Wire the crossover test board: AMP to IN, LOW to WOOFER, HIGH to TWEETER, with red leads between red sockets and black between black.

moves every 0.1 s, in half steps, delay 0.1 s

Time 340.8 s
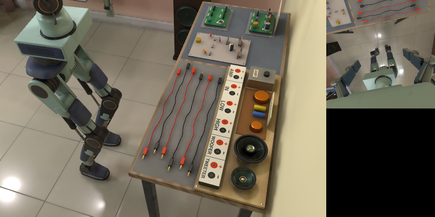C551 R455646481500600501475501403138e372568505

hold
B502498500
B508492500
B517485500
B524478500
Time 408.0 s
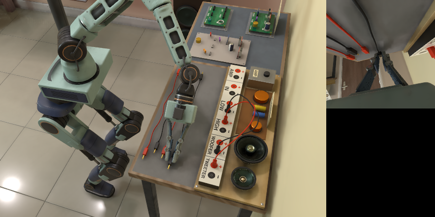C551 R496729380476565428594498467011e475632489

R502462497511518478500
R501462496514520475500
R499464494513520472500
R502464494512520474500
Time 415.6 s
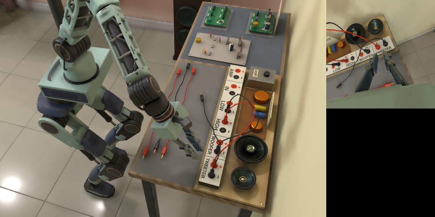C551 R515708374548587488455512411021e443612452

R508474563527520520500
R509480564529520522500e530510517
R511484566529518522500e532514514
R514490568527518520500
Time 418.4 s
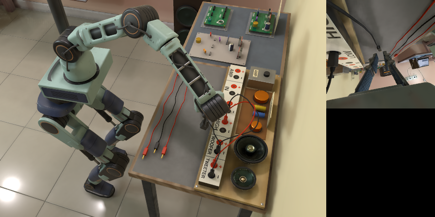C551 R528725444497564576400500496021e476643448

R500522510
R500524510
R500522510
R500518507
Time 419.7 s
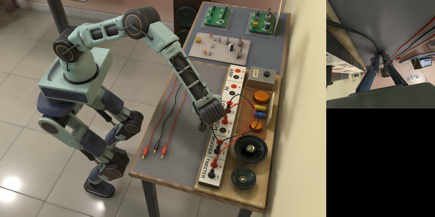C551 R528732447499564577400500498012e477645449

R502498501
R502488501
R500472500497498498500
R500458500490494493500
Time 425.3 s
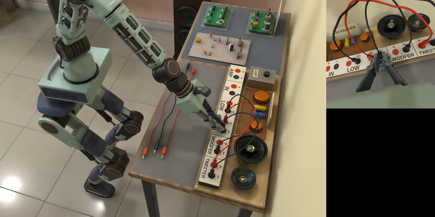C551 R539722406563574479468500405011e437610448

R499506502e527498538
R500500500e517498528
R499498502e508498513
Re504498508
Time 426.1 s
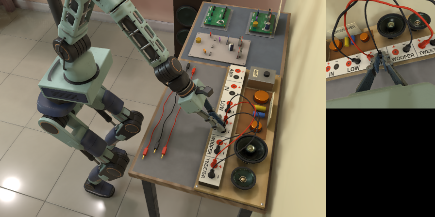C551 R539722405561577479468500405011e441610455

hold
R498502499
R497500500
R494498501
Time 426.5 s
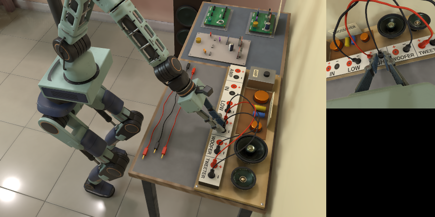C551 R539721406561577479468500405021e441609456

R489492504
R482486507
R477480508498498503500
R476476509496492509500
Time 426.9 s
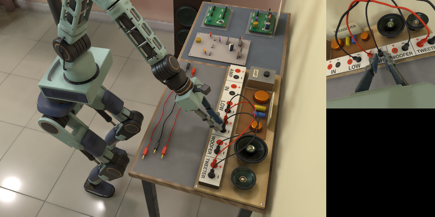C551 R536719406561577479468500405021e439608457

R474474511492486517500
R475474506489482522500
R474476501488480526500
R474474498487480528500
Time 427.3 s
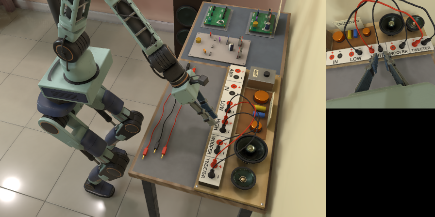C551 R531714408554582480477492403021e437605466

R474476498487480528500
R474476495487480528500
R475478494487480528500
R475478494487478528500
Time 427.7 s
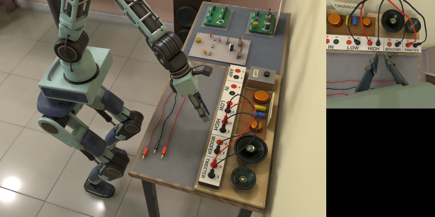C551 R525708408540589479496479402021e437604472

R475480494485478526500
R472480491485480526500
R472482491487480528500
R470488493487478528500
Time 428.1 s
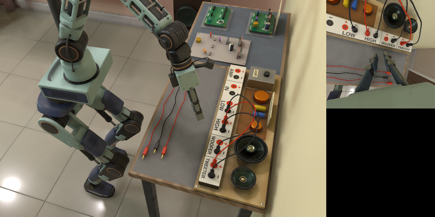C551 R519703406525593474517470406021e438604474

R470494493487478528500
R468496493487480528500
R469502492487480528500
R469506492487480528500
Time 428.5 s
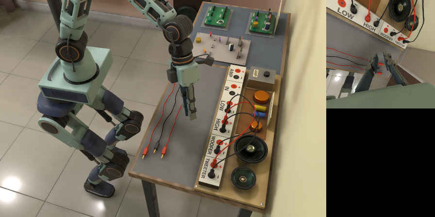C551 R512701404510594468538466414021e439605476

R468512493487480528500
R468518493487480528500
R470522493487478528500
R470526493488478526500
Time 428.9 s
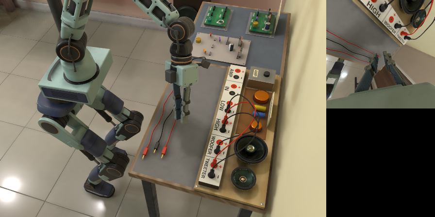C551 R505704403497591459558468425021e441606478

R472526494488478526500
R472528494485480526500
R473530492485480526500
R477530490488480526500
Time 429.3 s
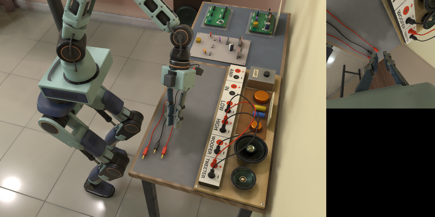C551 R498710401486584448575475439021e445607480

R480534487487480528500
R482538487487478528500
R487538488487478528500e546530525
R491538486488480526500
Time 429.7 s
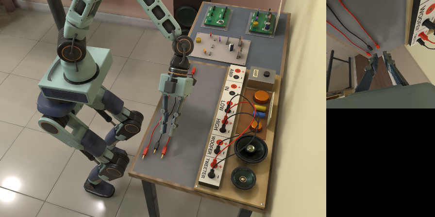C551 R494717398479575437588486454021e452611483

R495534486488482523500
R494526488491486518500
R495516494494490511500
R498508499
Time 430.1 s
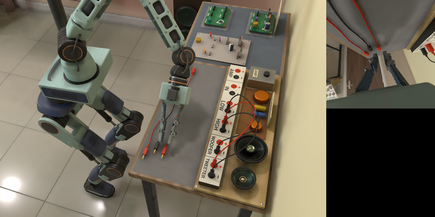C551 R492724395476565428594499467021e462618488

hold
R500500500
hold
R500506497
R498514493
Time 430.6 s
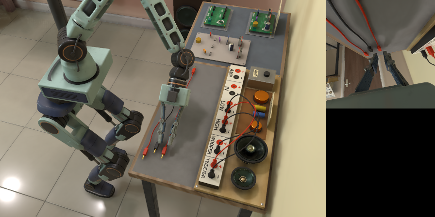C551 R492725395476564427595500469021e463619489

R497522490
R497524490
R496524492
R498522493
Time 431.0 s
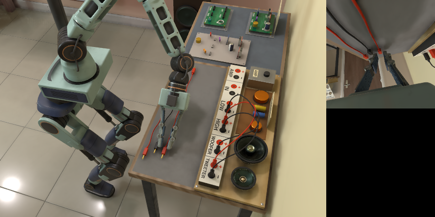C551 R491729393476564427595500469021e466622488

R498516496
R500506497
hold
hold
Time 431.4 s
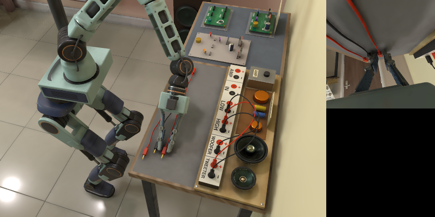C551 R491732392476564427595500469020e468624488

R498504499502502501480
hold
hold
hold
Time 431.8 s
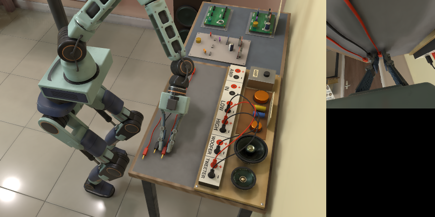C551 R491732392476564427595500468012e468624488

hold
hold
R497498500
R497490500
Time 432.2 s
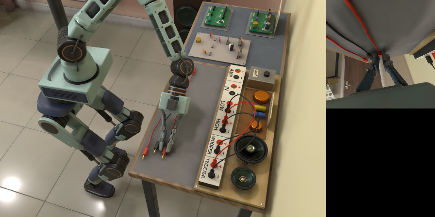C551 R491732392476564427595500468011e468624488

R498474499502502497500
R501462498504506491500
R501456496508512483500
R501454496510518477500
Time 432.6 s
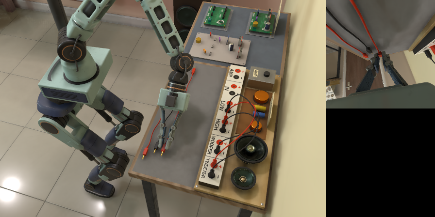C551 R491726392477567430594497465011e463620486

R502454497512522474500
R508458499512522474500
R517460500513522472500
R525464504515520474500
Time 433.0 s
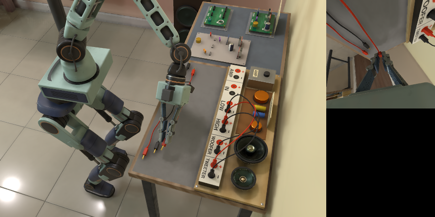C551 R492717392480577440585483450011e453612480

R529470504515520474500
R534480505512522474500
R536484505512522474500
R536488505513520472500
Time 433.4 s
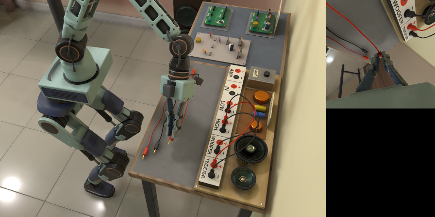C551 R499711393488586451571473435011e447609476

R535492506513520472500
R534494508513522472500
R535494506513522472500
R534496505513520472500
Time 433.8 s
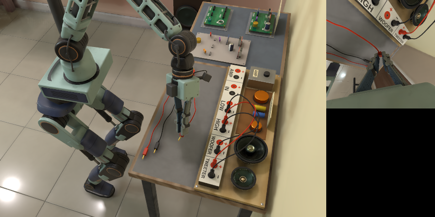C551 R507709394499592461553468422011e446608473

R535498506513520472500
R534498508513520472500
R535498506513522472500
R534498505513522472500
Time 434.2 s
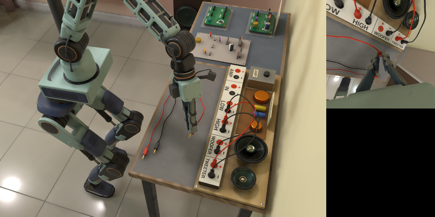C551 R514708396513594470533467412011e444608470

R535500504513520472500
R533500502513520472500
R533500500513522472500
R534500498512520474500
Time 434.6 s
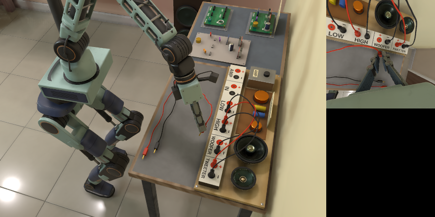C551 R522708397528593476511472405011e443608467

R534500495512520474500
R533500492513520472500
R531502488513520472500
R531506486513522472500
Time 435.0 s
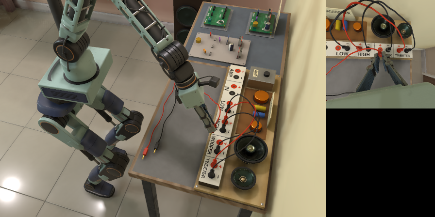C551 R530708395543588479491481402011e442608464

R527514488513522472500e498506479
R519524492513520472500
R509528494511518476500
R501522496509514482500
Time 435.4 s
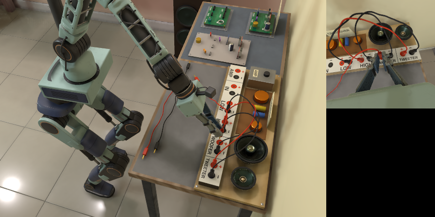C551 R535712393557580480473495404011e442609459

R497514500506508489500
hold
hold
hold
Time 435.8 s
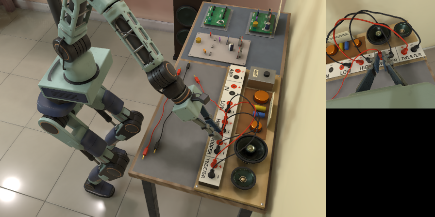C551 R534715393561577479468500405011e439609454

hold
R499504502
R500508503
R500510500
R498512499
